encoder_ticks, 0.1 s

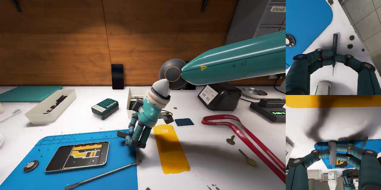R joints 76 37 -83 89 -90 46 55, 431 38 766, -7 50 -86, -99 -12 1, 12, tips 0 -16 130, 12 13 131, -12 13 131. L joints 55 91 -82 124 -113 52 -166, 298 374 756, 2 -1 -100, -76 65 -2, 2, tips 0 12 130, 12 -8 131, -12 -8 131. Torso joints 469. Base. Head -1 29. Camera 199 -1 1047, 88 -1 -48, -1 -100 0
2914,2464,1103,3061,1028,2569,2671,12,0,-16,130,12,13,131,-12,13,131,2671,3087,1110,3462,763,2644,163,2,0,12,130,12,-8,131,-12,-8,131,469,0,0,2048,2041,2372

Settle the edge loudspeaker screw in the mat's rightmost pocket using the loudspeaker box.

2914,2464,1103,3061,1028,2569,2670,0,0,-13,129,12,11,130,-12,10,129,2671,3086,1110,3461,763,2644,163,0,0,7,127,12,-3,128,-12,-3,128,469,0,0,2048,2041,2370
